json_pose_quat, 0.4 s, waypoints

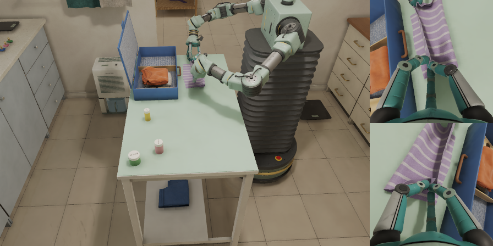R 528 -116 898, 10 69 -71, 99 -4 10, 8, tips 0 -14 146, -2 1 146, -17 9 145. L 518 107 918, 8 -71 -70, -99 -14 2, 4, tips 0 -2 145, 13 -6 148, -11 -8 143. Base. Camera 650 1597 1855, -3 -75 -66, -100 5 -1
{"right": {"position": [0.528, -0.116, 0.898], "rotation": [0.225, -0.654, -0.655, -0.303], "gripper": 0.008, "thumb": [0.000, -0.014, 0.146], "index": [-0.002, 0.001, 0.146], "middle": [-0.017, 0.009, 0.145]}, "left": {"position": [0.518, 0.107, 0.918], "rotation": [0.259, 0.698, -0.603, 0.285], "gripper": 0.004, "thumb": [0.000, -0.002, 0.145], "index": [0.013, -0.006, 0.148], "middle": [-0.011, -0.008, 0.143]}, "base": [0.000, 0.000, 0.000]}

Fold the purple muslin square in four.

{"right": {"position": [0.517, -0.116, 0.907], "rotation": [0.223, -0.645, -0.664, -0.304], "gripper": 0.005, "thumb": [0.000, -0.006, 0.143], "index": [-0.010, -0.006, 0.140], "middle": [-0.012, 0.007, 0.142]}, "left": {"position": [0.498, 0.106, 0.938], "rotation": [0.280, 0.728, -0.565, 0.267], "gripper": 0.000, "thumb": [0.000, -0.005, 0.143], "index": [-0.001, 0.001, 0.140], "middle": [-0.009, -0.006, 0.142]}}
